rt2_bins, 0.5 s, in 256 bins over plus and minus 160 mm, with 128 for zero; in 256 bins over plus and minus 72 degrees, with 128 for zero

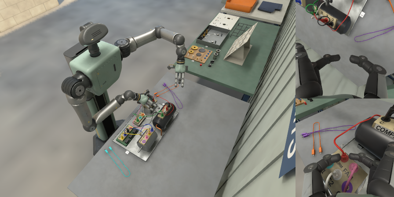R 371 193 88, 55 62 -56, 76 -65 2, 18, tips 0 -18 129, 23 102 129, 0 17 130, -23 102 129. L 512 330 247, 23 -38 -90, -34 83 -44, 21, tips 0 21 129, 23 -101 131, 0 -18 131, -23 -101 130. Base. Camera 905 -640 1247, -38 54 -75, 84 55 -4

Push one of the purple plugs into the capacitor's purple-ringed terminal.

0 130 130 144 128 128 128 223 128 129 128 128 128 128 128 128 128 128 128 128 128 128 128 128 128 128 213 128 128 128 128 128 128 128 128 128 128 128 128 128 128 128
